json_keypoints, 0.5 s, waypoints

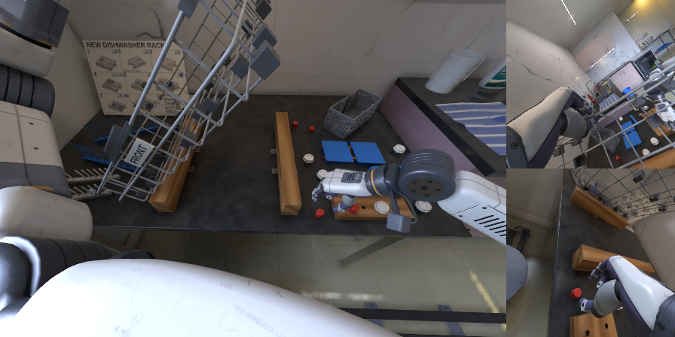R 393 -110 72, 0 0 -100, 26 96 0, 24, tips 15 20 124, 15 74 126, 6 44 74, -10 40 66, -21 39 59. L 527 189 478, 16 -59 -79, -20 77 -61, 0, tips 15 -43 123, 23 -48 125, 6 -45 122, -10 -43 56, -22 -42 51. Base. Camera 124 23 512, 59 17 -79, 28 -96 0
{"right": {"points": [392.6, -110.6, 191.8, 386.7, -131.8, 71.7, 398.4, -89.1, 71.8], "thumb": [15.0, 19.6, 124.4], "index": [14.9, 74.0, 125.7], "middle": [6.1, 43.7, 74.2], "ring": [-10.1, 40.1, 65.9], "little": [-21.2, 39.5, 59.2]}, "left": {"points": [508.1, 259.6, 572.5, 524.9, 196.3, 471.5, 528.9, 181.0, 483.8], "thumb": [15.4, -43.1, 123.4], "index": [23.2, -48.5, 125.0], "middle": [5.8, -44.8, 121.6], "ring": [-10.5, -42.6, 55.9], "little": [-22.1, -42.2, 51.0]}, "base": [0.0, 0.0, 0.000]}

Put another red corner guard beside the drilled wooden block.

{"right": {"points": [390.0, -111.1, 154.5, 385.4, -133.2, 34.5, 396.7, -90.1, 34.4], "thumb": [15.1, 19.3, 124.5], "index": [14.6, 74.2, 125.7], "middle": [6.0, 43.7, 74.3], "ring": [-10.2, 40.0, 65.8], "little": [-21.6, 39.5, 58.6]}, "left": {"points": [506.4, 258.3, 576.8, 523.3, 195.3, 475.6, 527.2, 179.9, 487.8], "thumb": [19.6, -77.4, 104.2], "index": [17.9, -29.3, 114.9], "middle": [4.0, -34.3, 113.9], "ring": [-10.3, -42.3, 56.1], "little": [-21.4, -41.3, 51.2]}, "base": [0.0, -0.1, 0.000]}
